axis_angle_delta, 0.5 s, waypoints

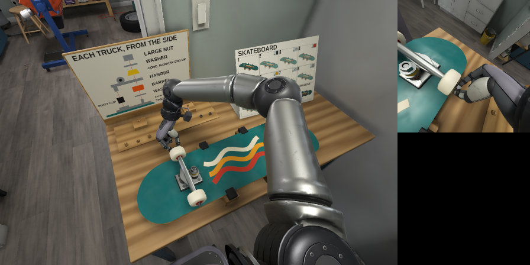R 470 -102 107, -35 -27 -89, 1 95 -30, 2, tips 13 28 104, 13 49 105, 5 37 56, -8 34 51. Base. Head -25 52. Camera 120 -33 637, 56 -26 -79, -42 -91 0

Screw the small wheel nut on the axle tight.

position: 0.0 0.1 -0.3; rotation: -1.00 0.01 0.00 45.9; gripper: 0.0; thumb: 0.1 1.0 -0.3; index: 0.1 -1.1 -0.3; middle: 0.0 0.0 -0.2; ring: 0.0 0.0 -0.2
